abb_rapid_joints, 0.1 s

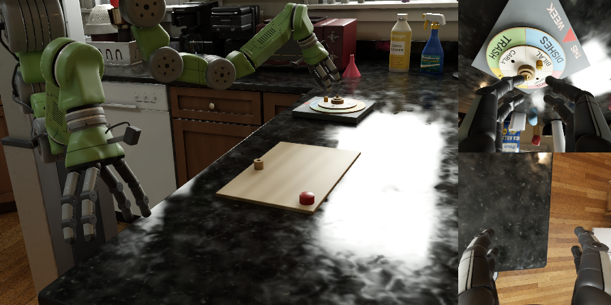R joints 35 -23 75 82 121 146 171, 432 -443 117, 30 -22 -93, 5 -97 24, 126, tips 18 -74 147, 18 74 147, -18 74 147, -18 -74 147. L joints 48 14 47 63 144 118 43, 498 628 102, 37 30 -88, -63 77 -1, 33, tips 18 24 147, 18 -24 147, -18 -26 147, -18 24 147. Torso joints 723. Base. Camera 917 -981 483, -42 84 -35, 90 43 -5
T_ROB_R: MoveAbsJ [35.1,-23.1,75.2,81.8,121.4,146.0,171.1], vmax, fine, tool0;
T_ROB_R: g_MoveTo 126.1;
T_ROB_R: Set_thumb [18.4,-73.8,146.7];
T_ROB_R: Set_index [18.4,73.7,146.7];
T_ROB_R: Set_middle [-18.4,73.7,146.7];
T_ROB_R: Set_ring [-18.4,-73.7,146.7];
T_ROB_L: MoveAbsJ [47.7,14.4,47.2,62.5,144.4,118.3,43.4], vmax, fine, tool0;
T_ROB_L: g_MoveTo 32.7;
T_ROB_L: Set_thumb [18.0,24.4,146.7];
T_ROB_L: Set_index [18.4,-24.3,146.6];
T_ROB_L: Set_middle [-18.4,-25.8,146.6];
T_ROB_L: Set_ring [-18.4,24.1,146.5];
Set_torso [722.5];
Set_base [0.0,0.0,0.0];

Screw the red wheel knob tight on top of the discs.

T_ROB_R: MoveAbsJ [35.2,-23.1,75.1,81.7,121.4,145.9,171.1], vmax, fine, tool0;
T_ROB_R: Set_index [18.4,73.6,146.7];
T_ROB_R: Set_middle [-18.4,73.6,146.7];
T_ROB_L: MoveAbsJ [42.9,10.2,52.8,65.3,137.5,126.1,43.5], vmax, fine, tool0;
T_ROB_L: g_MoveTo 33.0;
T_ROB_L: Set_thumb [18.0,24.5,146.7];
T_ROB_L: Set_index [18.4,-24.6,146.6];
T_ROB_L: Set_middle [-18.4,-25.3,146.6];
T_ROB_L: Set_ring [-18.4,24.7,146.1];
Set_base [0.1,0.0,0.0];
